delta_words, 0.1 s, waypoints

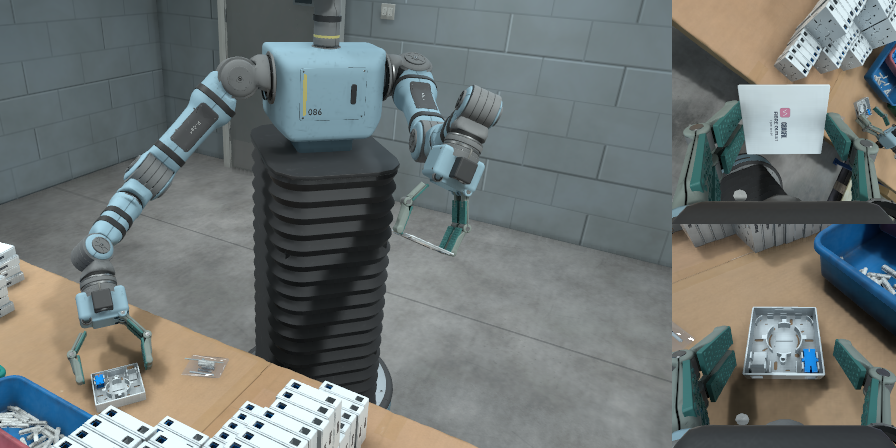R -355 671 782, 36 60 -72, -89 0 -45, 99. L 164 411 831, -36 83 -43, -90 -43 -10, 83. Camera 699, 2 43 90, 100 -4 0

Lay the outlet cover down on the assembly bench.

R right 11 up 48 tipaway 0 L right 0 tipaway 0 close 9
